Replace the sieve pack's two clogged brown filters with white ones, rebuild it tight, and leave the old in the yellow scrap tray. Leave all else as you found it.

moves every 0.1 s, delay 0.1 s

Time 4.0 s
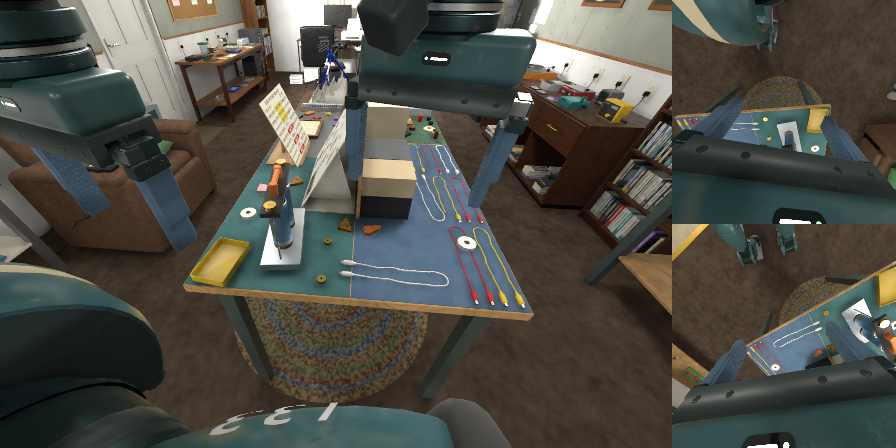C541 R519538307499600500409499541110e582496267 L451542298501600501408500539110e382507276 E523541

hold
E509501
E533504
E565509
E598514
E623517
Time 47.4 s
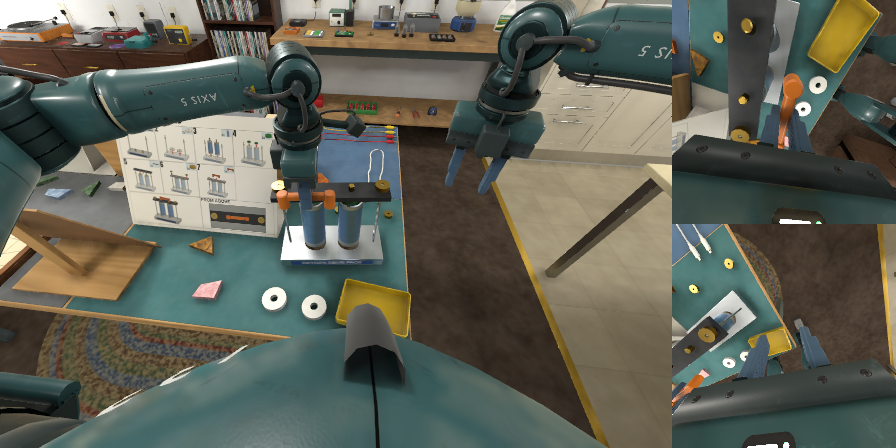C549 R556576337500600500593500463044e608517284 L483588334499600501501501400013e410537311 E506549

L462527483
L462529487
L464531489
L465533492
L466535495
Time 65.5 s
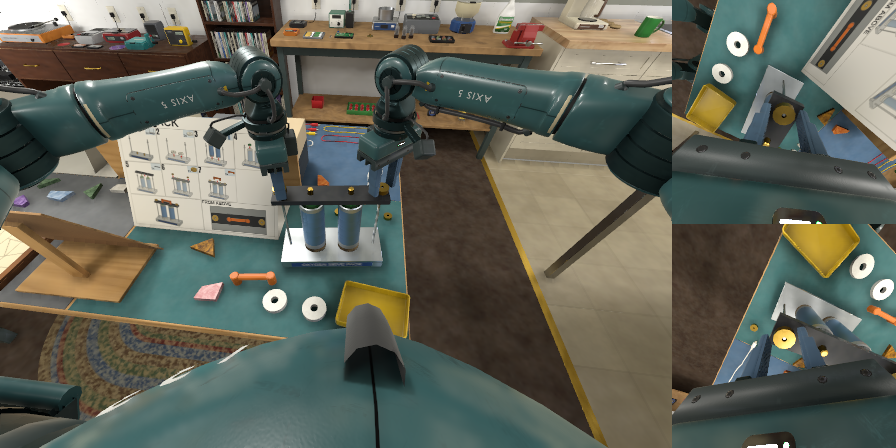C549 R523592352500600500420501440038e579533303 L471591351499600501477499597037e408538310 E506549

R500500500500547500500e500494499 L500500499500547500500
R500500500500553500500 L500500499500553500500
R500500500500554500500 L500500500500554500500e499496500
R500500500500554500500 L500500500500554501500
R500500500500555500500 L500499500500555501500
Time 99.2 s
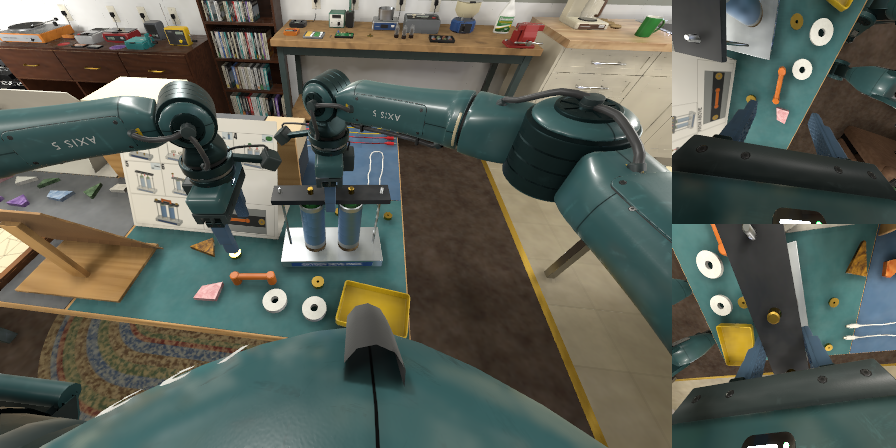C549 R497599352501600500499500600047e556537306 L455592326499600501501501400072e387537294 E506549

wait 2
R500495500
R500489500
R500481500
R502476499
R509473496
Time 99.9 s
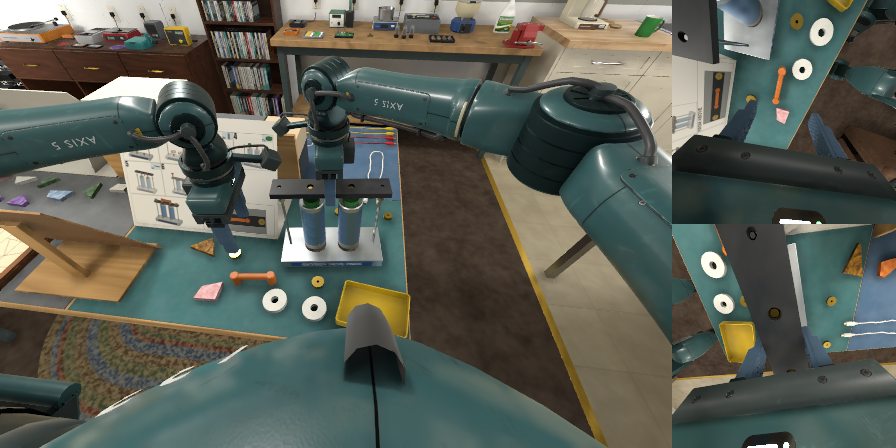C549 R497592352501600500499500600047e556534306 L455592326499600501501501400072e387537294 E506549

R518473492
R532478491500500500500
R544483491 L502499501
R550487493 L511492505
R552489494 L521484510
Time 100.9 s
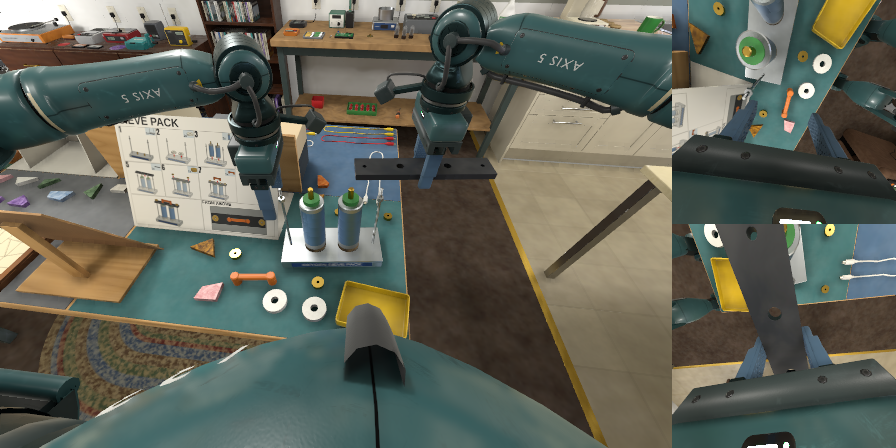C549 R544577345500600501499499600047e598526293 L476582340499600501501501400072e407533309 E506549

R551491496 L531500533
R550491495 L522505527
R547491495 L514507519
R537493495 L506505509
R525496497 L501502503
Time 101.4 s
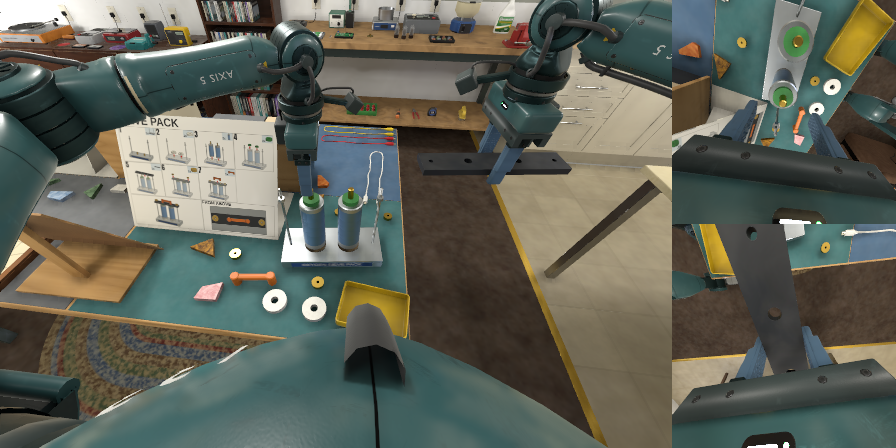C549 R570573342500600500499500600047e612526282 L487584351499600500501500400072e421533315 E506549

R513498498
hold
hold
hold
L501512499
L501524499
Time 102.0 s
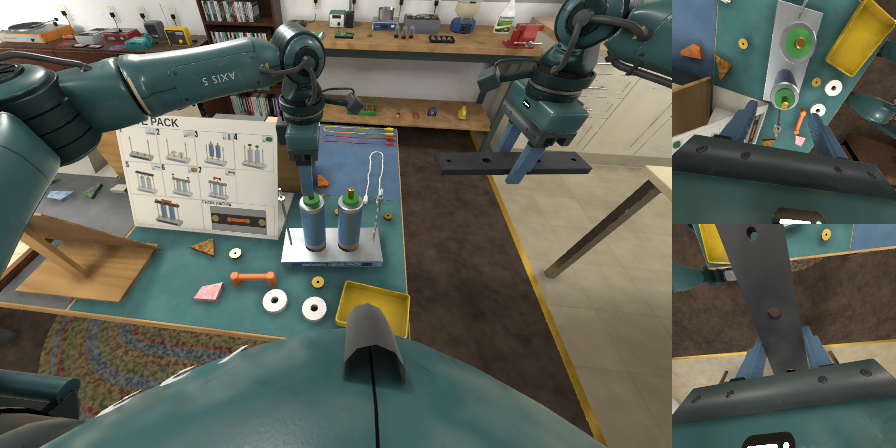C549 R573572342501600500499500600047e614526280 L487584352499600501501501400072e421534315 E506549

L500530500
L500532500
L499533499
L500532499
L500525500
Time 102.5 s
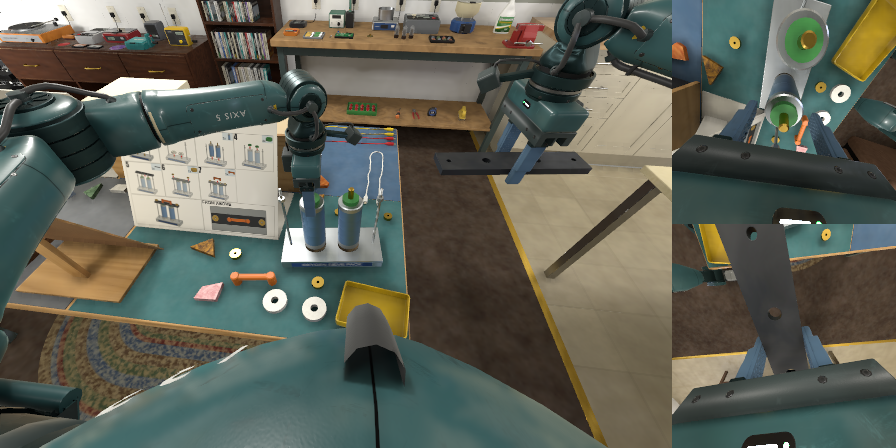C549 R573572342501600500499500600047e614526280 L487601351499600501501501400072e421543314 E506549

L500517500
L500508500
L500502500
hold
L500499500500500500470
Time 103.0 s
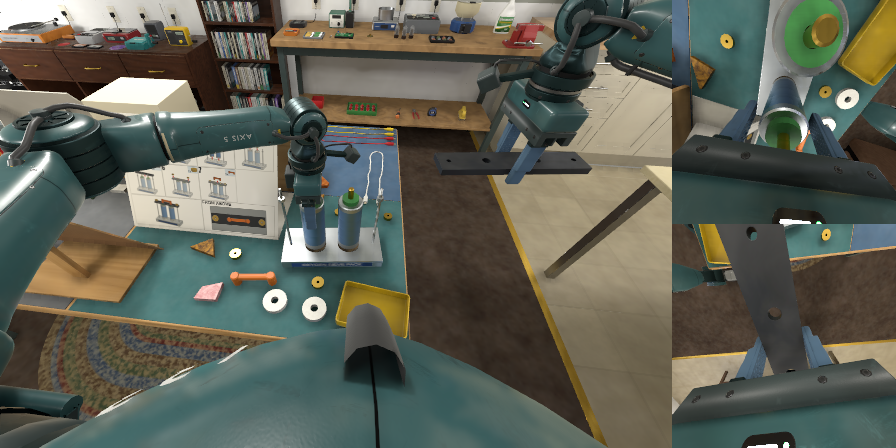C549 R573572342501600500499500600047e614526280 L487608351499600501501501400072e421545314 E506549

hold
hold
L500500500
hold
hold
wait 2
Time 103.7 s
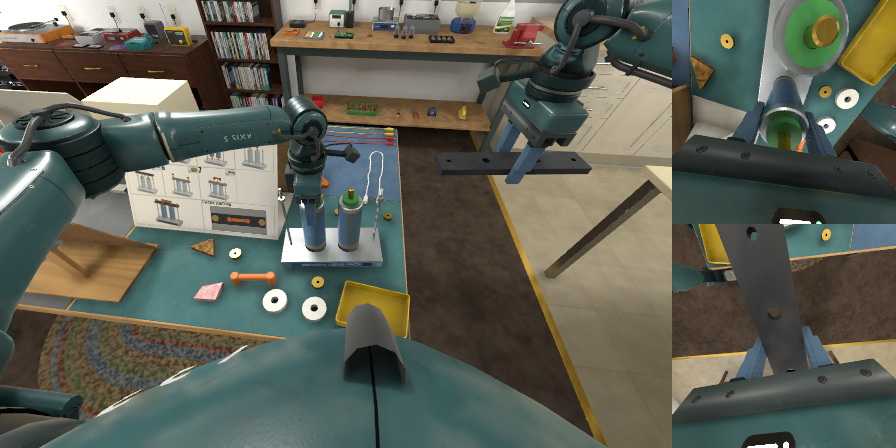C549 R573572342501600500499500600047e614526280 L487608351499600501501501400054e421545314 E506549

L500494500
L500488500
R500499500 L500479500e499485501
Re500498499 L499475498e498483499
L496477492e492488498
L490483482e484494495
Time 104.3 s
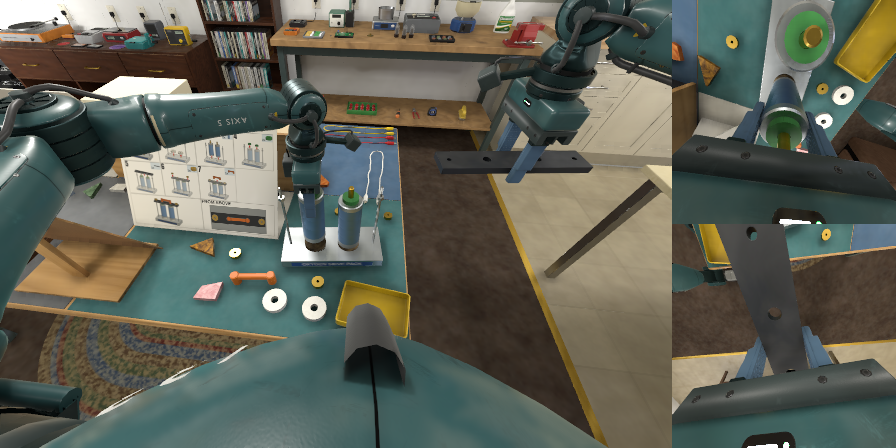C549 R573572342500600500499500600047e614526280 L487599351499600501501501400054e419539314 E506549

L482488472e475497491
L475491465499501500500e466496486
L468497467499506500500e464497483
L464504475499512500500
L462514492499515500500
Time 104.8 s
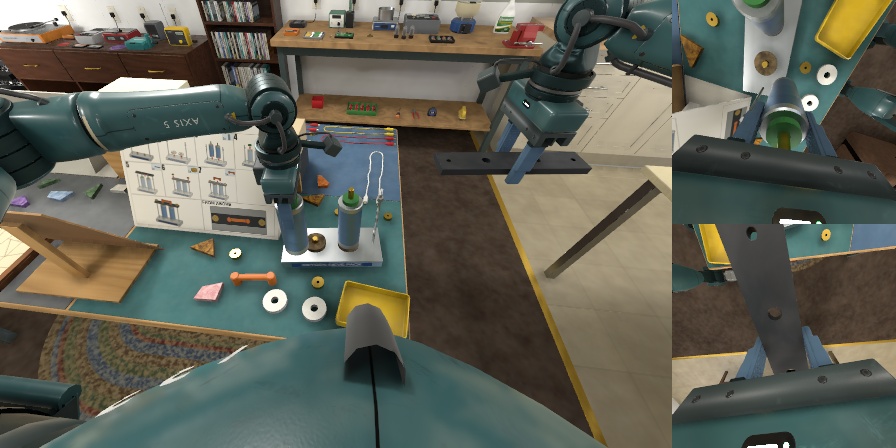C549 R573572342501600500499500600047e614526280 L474595336499600501494501400054e402538306 E506549

L463523507500516500500
L467529517500517500500
L472531521500516501500
L479531519500514501500
L487527514500510500500
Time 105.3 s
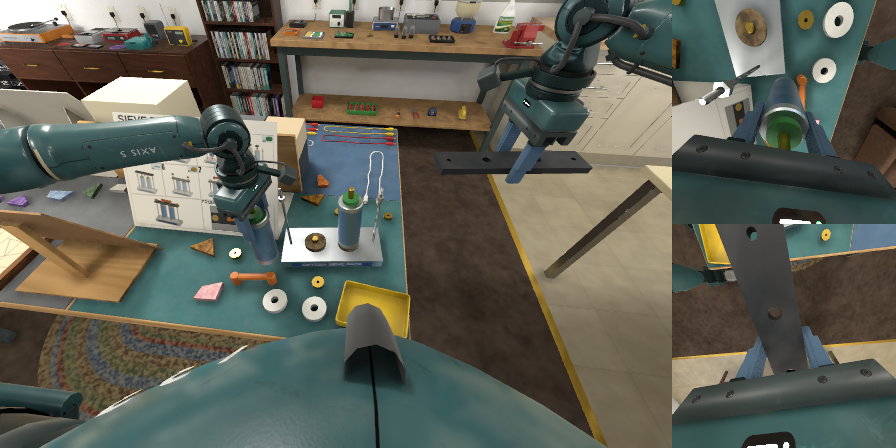C549 R573572342501600500499500600047e614526280 L456609342499600500465500406054e394544300 E506549

L494520508501506500500
L499513502
L500508500500500500500
L500505500
L500503500
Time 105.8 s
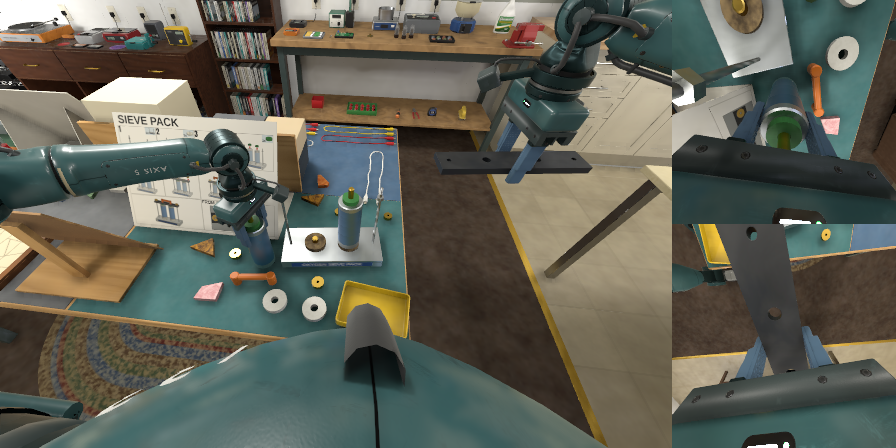C549 R573572342501600500499500600047e614526280 L454618345499600501458500409054e394547300 E506549

hold
hold
L500502500
L500502500500500500518
L500501500
hold
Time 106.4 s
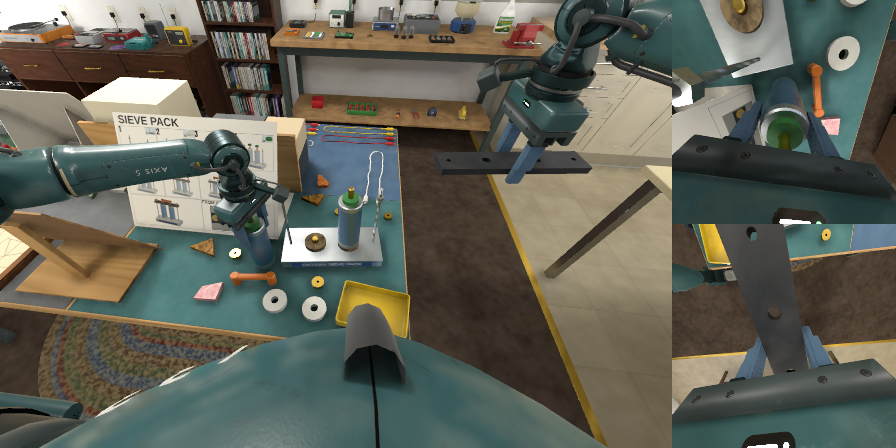C549 R573572342501600500499500600047e614526280 L454618345499600501458500409068e395547300 E506549

hold
hold
hold
L500497500
L500493500
L500488500
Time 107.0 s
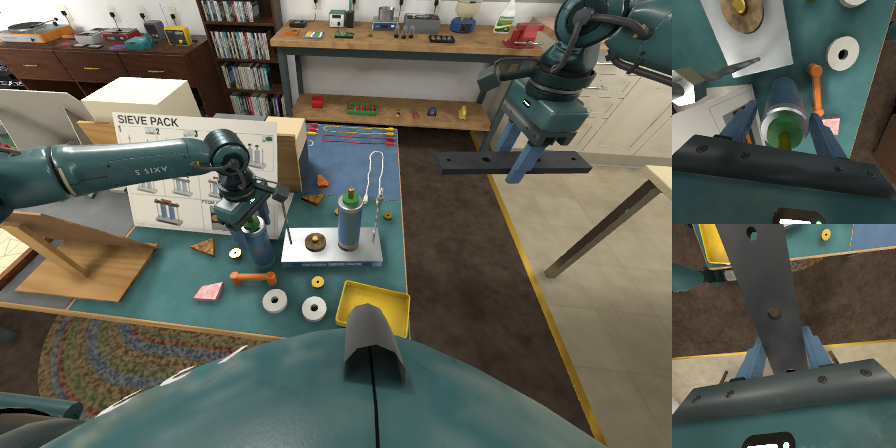C549 R573572342501600500499500600047e614526280 L454617345499600501458500409072e394546300 E506549

L500484500
L500480499
L501477500e500489501
L506474503500498500500e505487505
L514472506500495500500
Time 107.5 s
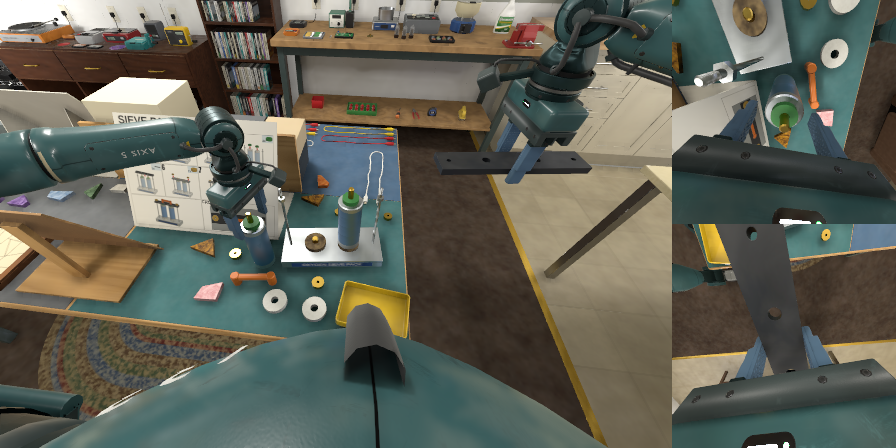C549 R573572342501600500499500600047e614526280 L455606345499600501459500409072e394542301 E506549

L523470509500492500500
L530468511500491500500
L536469511500491500500
L540472510500490500500
L542477508500489500500
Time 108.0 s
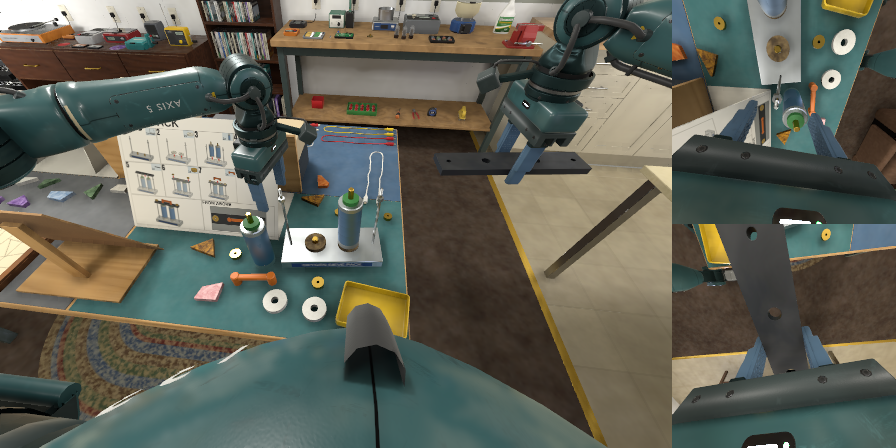C549 R573573342501600500499500600047e614526280 L472589350499600500475500403072e408536310 E506549

L544481507500490500500
L546486505500490500500
L548490504501490500500
L547496502501491500500
L543502500501492500500
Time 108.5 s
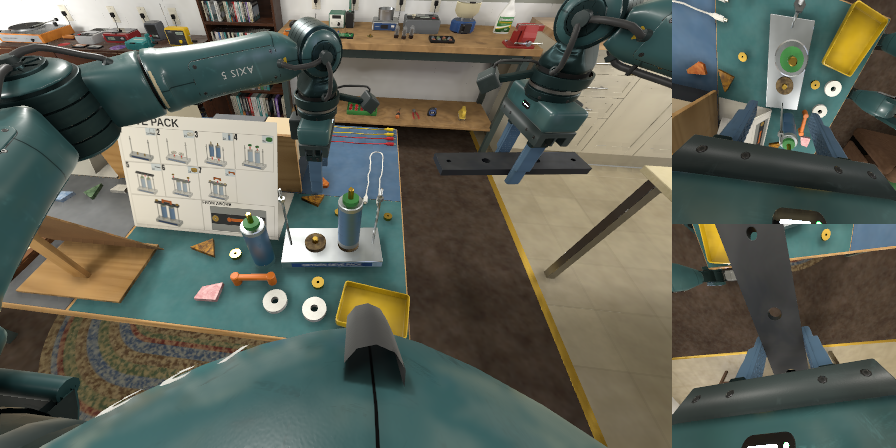C549 R573573342501600500499500600047e614526280 L498582352498600500494500400072e431532317 E506549

L533506498500494500500
L522507498500496500500
L510504499
L503501500
hold
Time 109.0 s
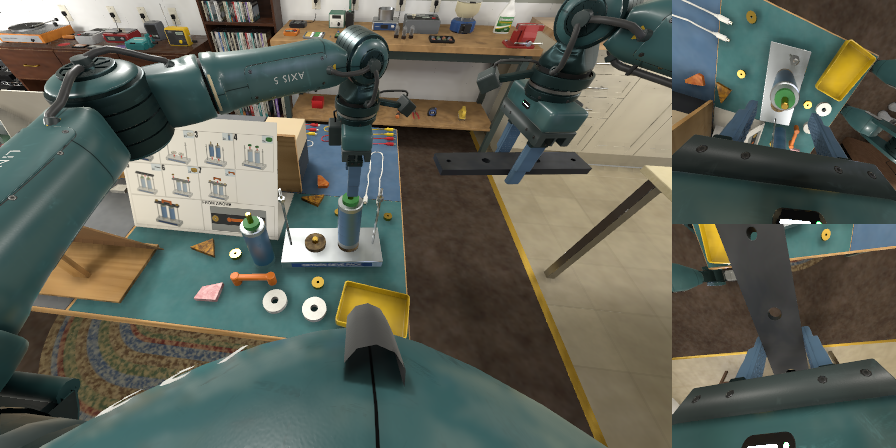C549 R573573342501600500499500600047e614526280 L508585352498600500500500400072e441533318 E506549

L500500500
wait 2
L500511499500500499500
L501523498
L500530499
L500532500
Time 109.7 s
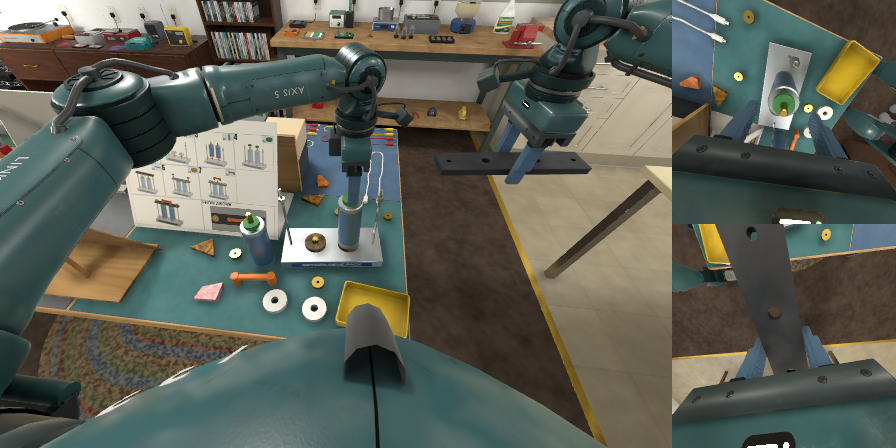C549 R573573342501600500499500600047e614526280 L508593351499600500500500400072e440537318 E506549

L500532500
L500530500
L500524499
L499517500
L499508500
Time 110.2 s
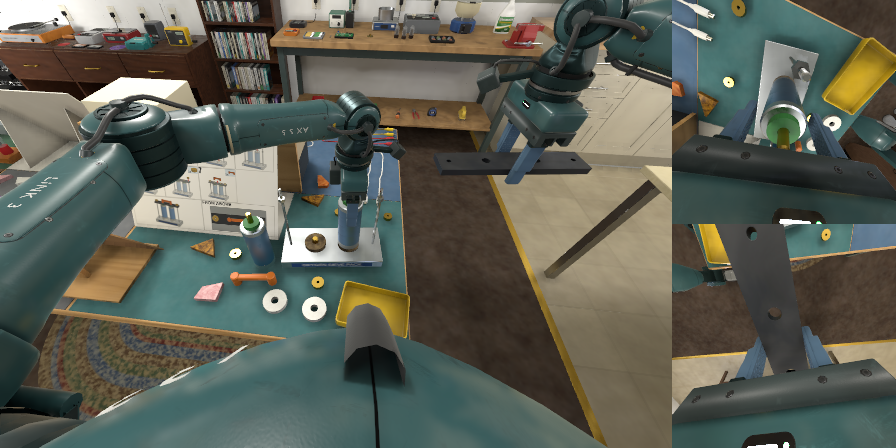C549 R573573342501600500499500600047e614526280 L508607351499600500500500400072e441545317 E506549

hold
hold
L500500500500500500470
hold
hold
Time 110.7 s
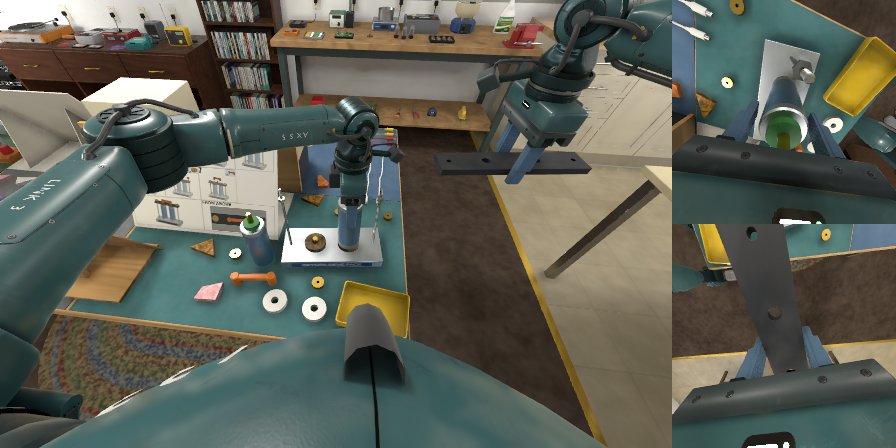C549 R573573342501600500499500600047e614526280 L508608351499600500500500400059e441545317 E506549

hold
hold
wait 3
L500494500
L500487500
L501479500e500487501
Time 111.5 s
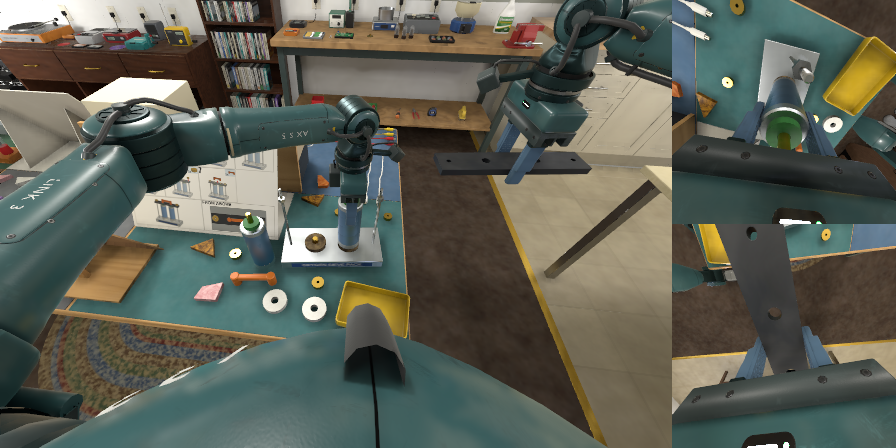C549 R573573342501600500499500600047e614526280 L508606351499600500500500400054e441544317 E506549

L499474499e498485501
L490479494e486486500
L479487487e473493498
L467493480e460496495
L459496474
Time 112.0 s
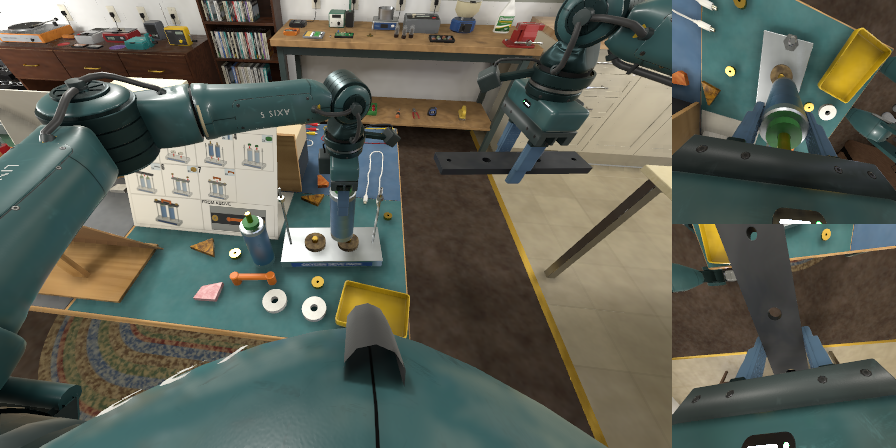C549 R573572342500600500499500600047e614526280 L500597346499600501500501400054e430538317 E506549

L455499472
L453500473499499500500
L453501475
L452502476499499500500
L452504478499498501500
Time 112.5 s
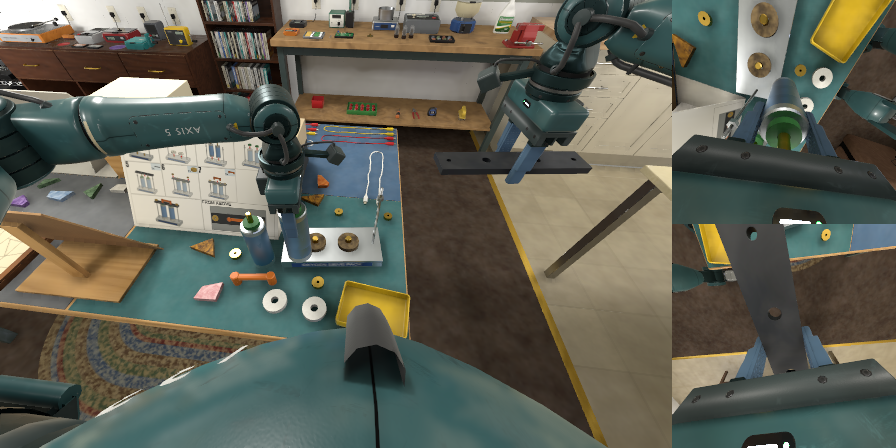C549 R573572342500600500499500600047e614526280 L474597333500600501501501400054e403538307 E506549

L451505480499498501500
L449506484499498500500
L448507487500498500500
L449509492500498500500
L449510497500498500500
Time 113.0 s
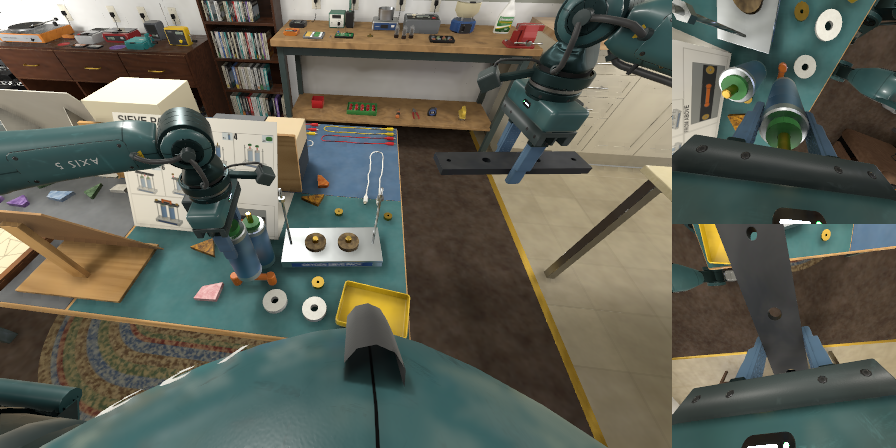C549 R573572342501600500499500600047e614526280 L447601325499600501505501400054e381540287 E506549

L450512503500498500500e477497466
L451514508500498500500
L453515514500498500500
L455517518500498501500
L465518518
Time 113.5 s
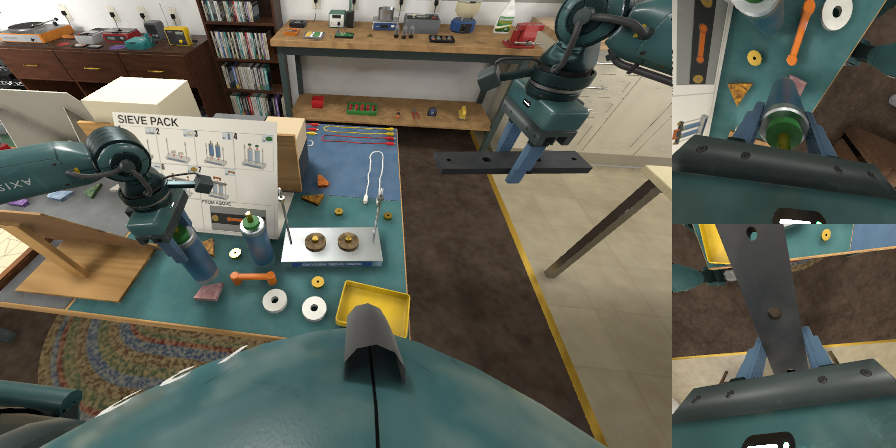C549 R573572342501600500499500600047e614526280 L420610331499600500509500400054e373540273 E506549

L476519515500499501500
L489516508
L497511502
L500508500501500500500
L500505500
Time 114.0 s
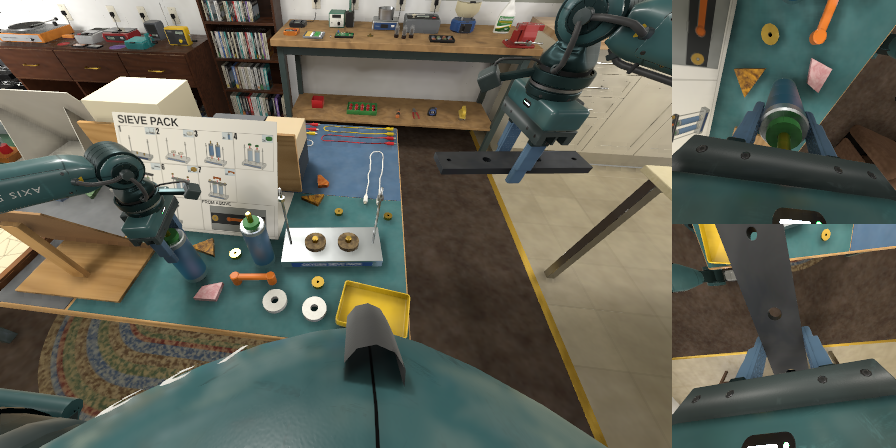C549 R573572342501600500499500600047e614526280 L413618335499600500510500400054e373542274 E506549

L500502500
hold
hold
L500501500
L500502500500500500518
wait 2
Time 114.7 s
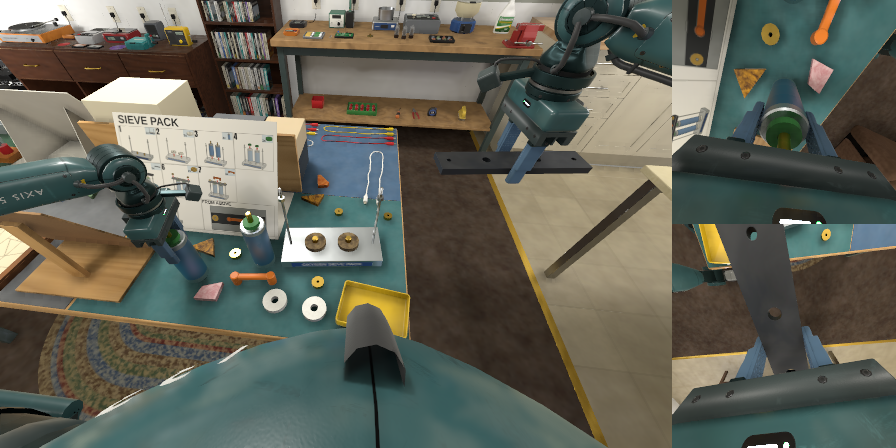C549 R573572342501600500499500600047e614526280 L413619335499600500510500400063e373542274 E506549

hold
L500499499
hold
hold
hold
L500497500
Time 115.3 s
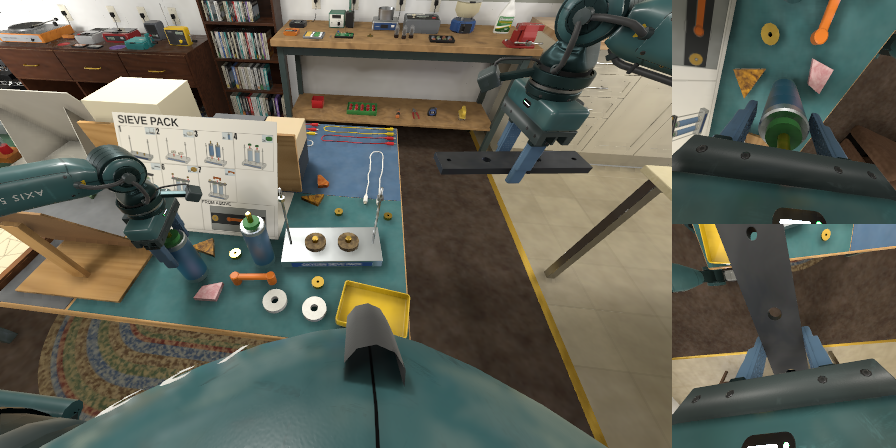C549 R573572342501600500499500600047e614526280 L413618335499600500510500400072e373542274 E506549

L500493500
L500488500
L500484500
L501481500
L502478499500500499497
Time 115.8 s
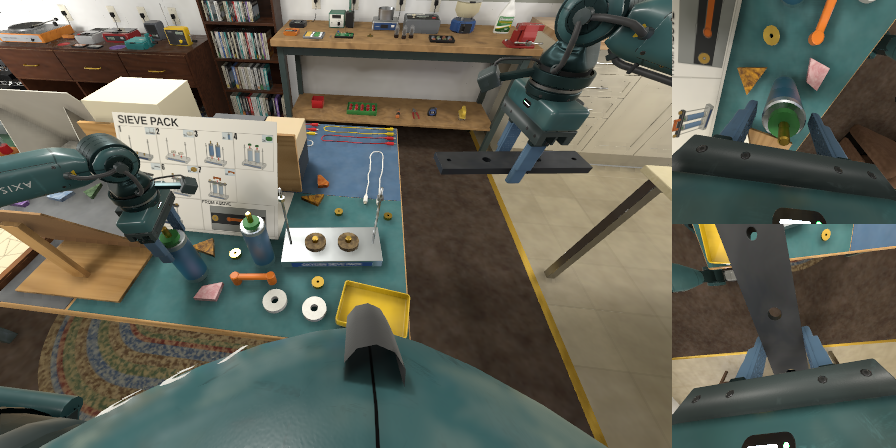C549 R573572342501600500499500600047e614526280 L414611335499600500510501400072e372541273 E506549

L509480496
L520484491
L533486488
L543488486499501501500
L548491486e513496525
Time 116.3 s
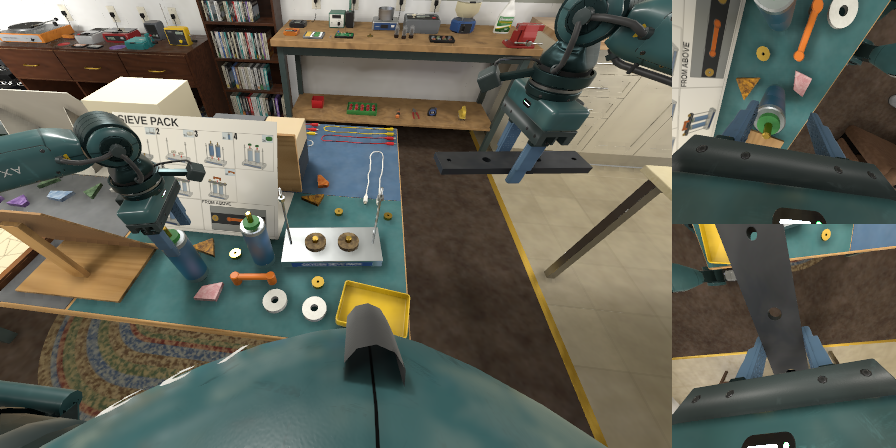C549 R573572342501600500499500600047e614526280 L427602330499600500509500400069e374539276 E506549

L550494489500502500500e516495528
L551497492
L550499495499502500500
L550502499
L551505503500502499500
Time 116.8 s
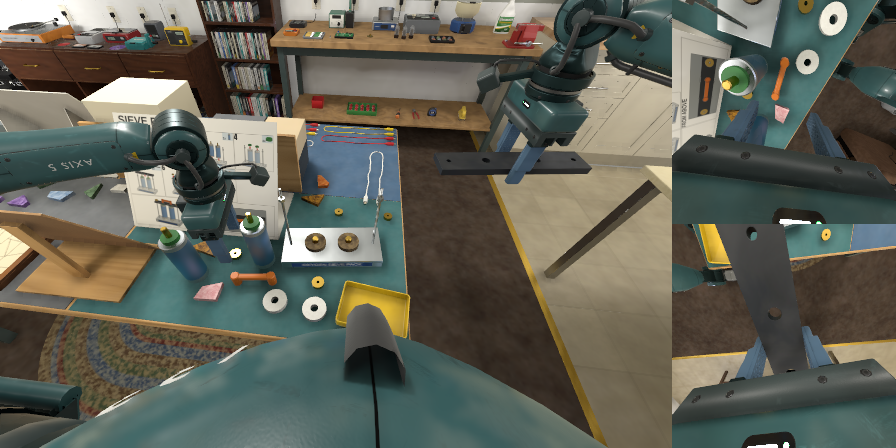C549 R573572342501600500499500600047e614526280 L455601326498600500506500400069e387539294 E506549

L550508507500502499500
L548510511500502500500
L545515517500502500500e544506528
L542519522501502500500
L536522528
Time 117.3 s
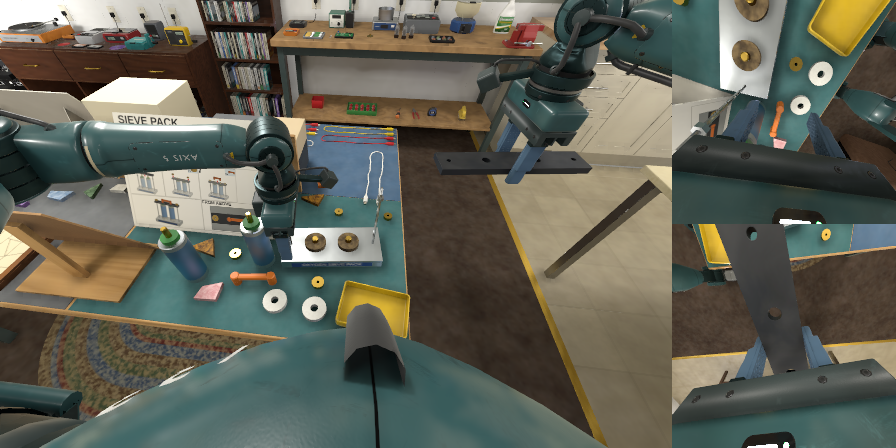C549 R573572342501600500499500600047e614526280 L481608333498600500503500400069e410543310 E506549

L529526532501502499500
L516530534
L505531534
L496526527
L491519516
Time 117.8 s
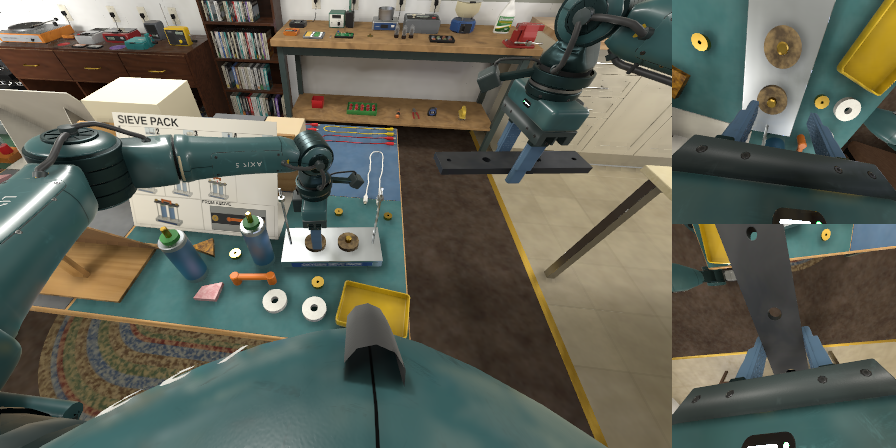C549 R573572342501600500499500600047e614526280 L489623349499600500501500400069e424551314 E506549

L492509508
L496503503
hold
hold
hold
L500511501501501500500
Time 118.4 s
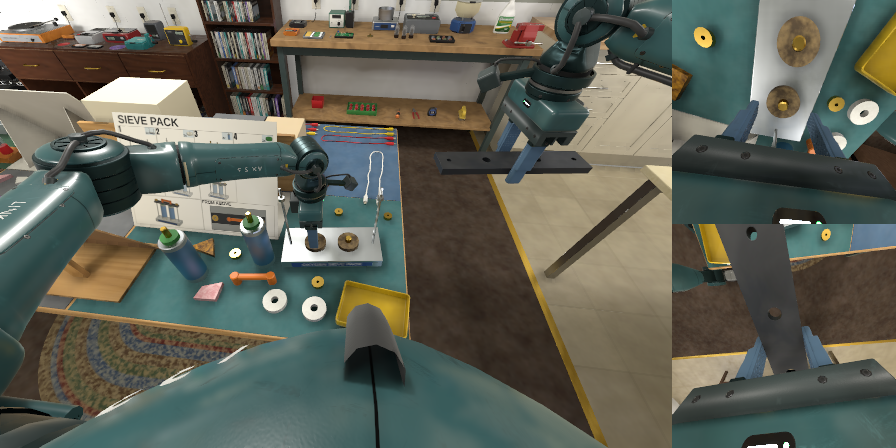C549 R573572342501600500499500600047e614526280 L487625351499600500501500400069e424552314 E506549

L500522501
L500524501
L499518501
L499510500
hold
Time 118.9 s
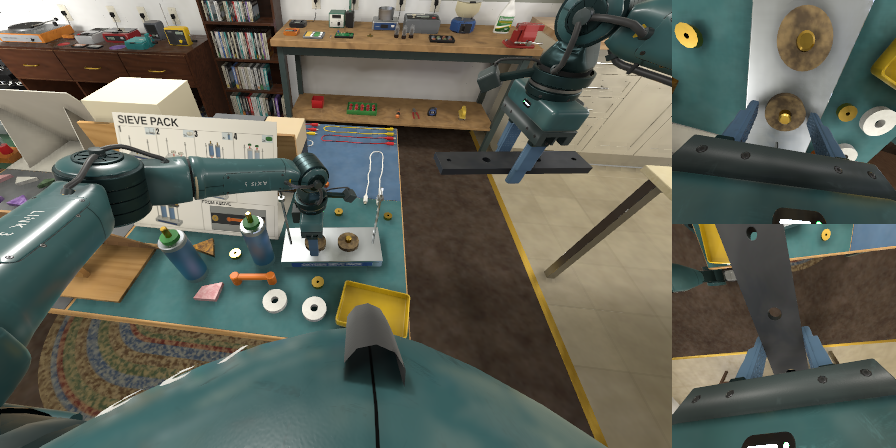C549 R573572342501600500499500600047e614526280 L487635351499600501500501400069e426557313 E506549

hold
L500499500500499500473
hold
hold
L500500500
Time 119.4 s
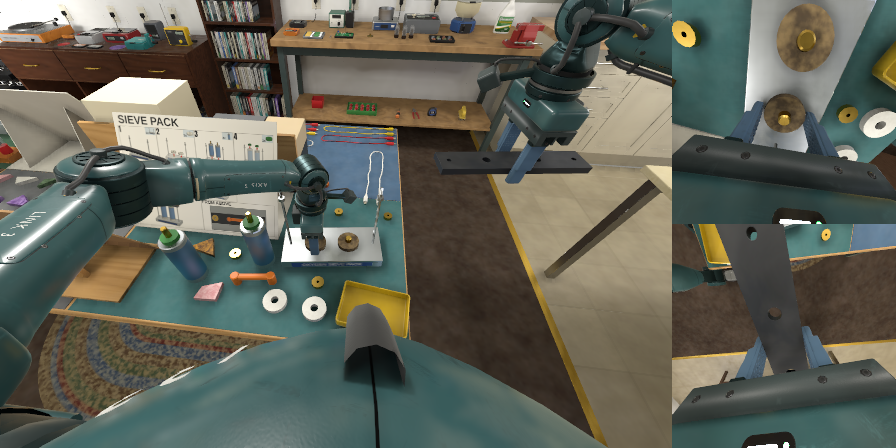C549 R573572342501600500499500600047e614526280 L487635351499600501501501400053e426557313 E506549

hold
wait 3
L500495500
L500489500
L500483500
L501480498
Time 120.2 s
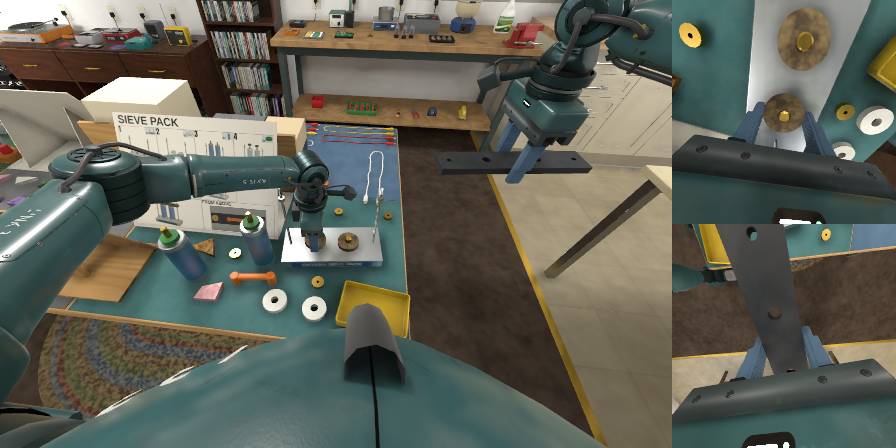C549 R573572342501600500499500600047e614526280 L488631351499600501501501400053e425555314 E506549

L505482491
L511486482
L518490471
L524493463
L526497459500499500500
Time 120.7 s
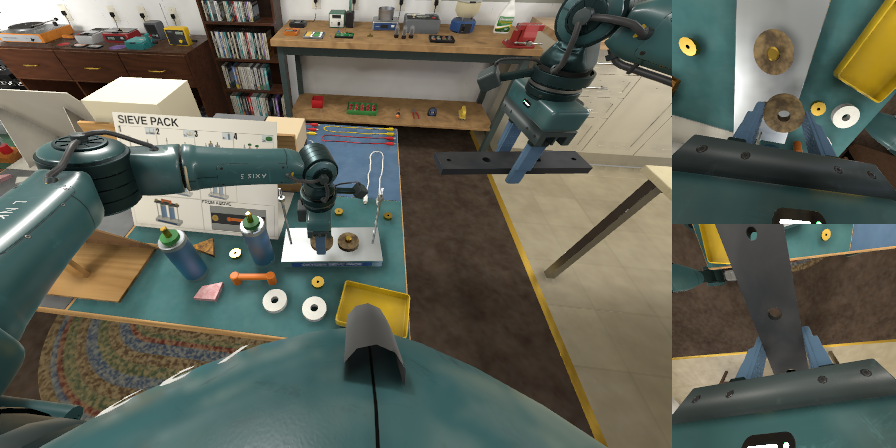C549 R573572342501600500499500600047e614526280 L495624340499600502501502400053e425552314 E506549

L527501458499497500500
L529505461499493500500
L531508463500490500500
L534510467500488500500e532509501
L536512470500487500500
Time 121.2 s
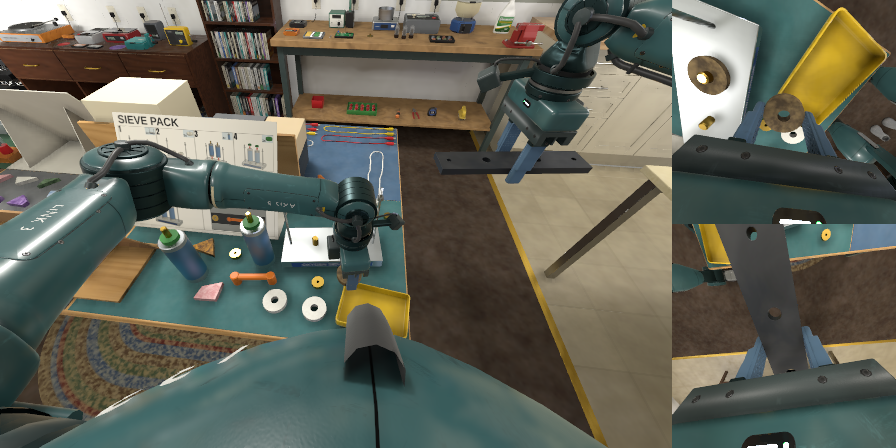C549 R573572342501600500499500600047e614526280 L512627319499600501516501401053e437556315 E506549

L537513474500488500500
L536513477500489500500
L529510483500492500500
L520507489500495500500
L510504495
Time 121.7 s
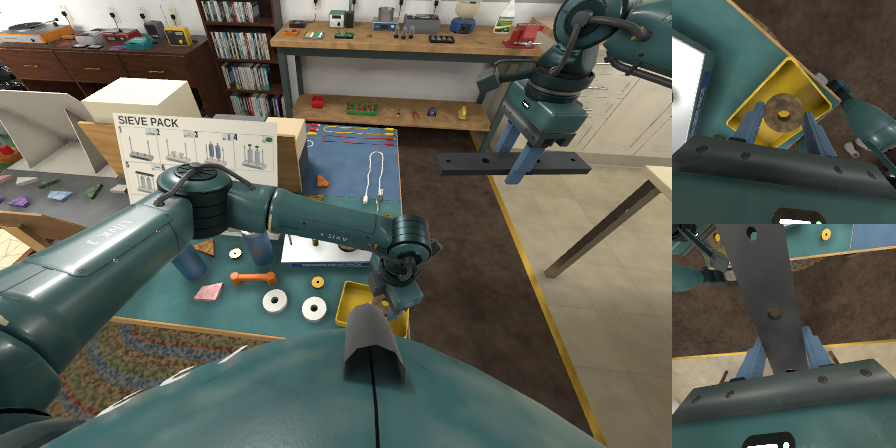C549 R573573342501600500499500600047e614526280 L528633308498600501533501406053e454562313 E506549

hold
hold
hold
L500499500
hold
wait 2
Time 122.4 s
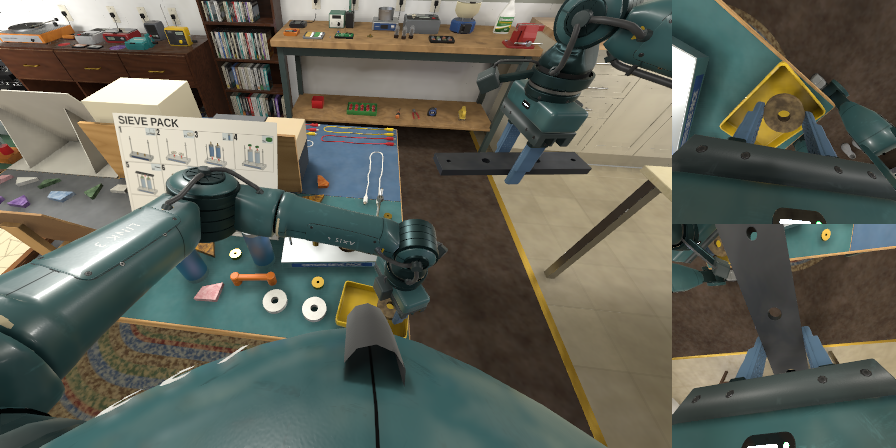C549 R573573342501600500499500600047e614526280 L529633307499600501533501406053e455563313 E506549

L499510498
L499520497
L499522498
L500518500
L500510500
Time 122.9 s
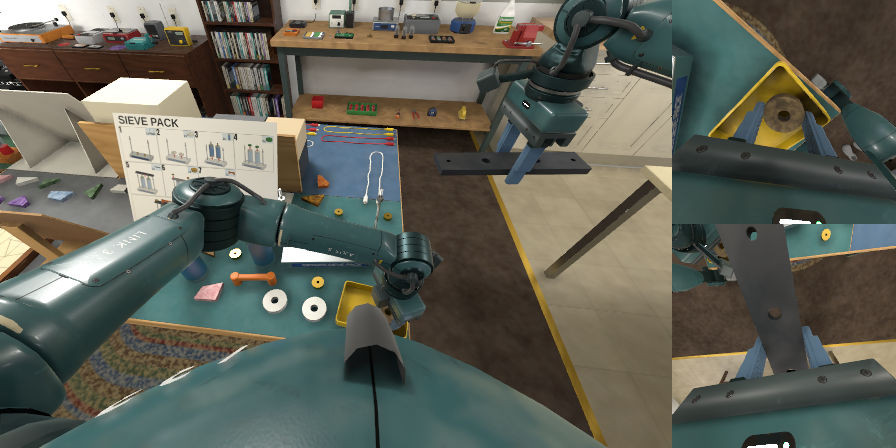C549 R573573342501600500499500600047e614526280 L529641307499600501533501406053e456567311 E506549

hold
hold
L500500500
hold
hold
hold
L500500500500500500510
L500500500500500500509
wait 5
